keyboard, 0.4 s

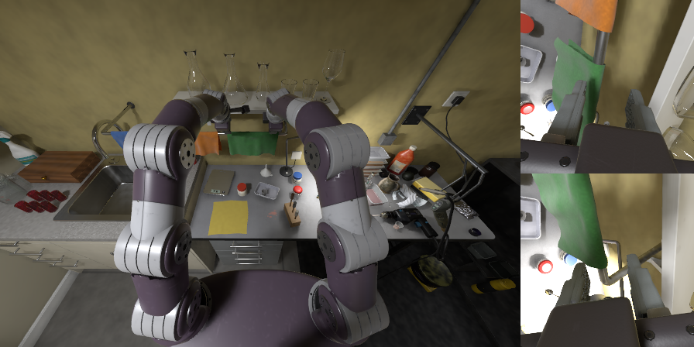R 55 412 639, -1 77 64, -1 -64 77, 43. L -138 411 640, -1 76 65, -1 -65 76, 46. Base. Head 0 48. Camera 1757, 0 74 67, 100 0 0

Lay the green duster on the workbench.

R> d4 f16 w4 L> d2 f15 w4
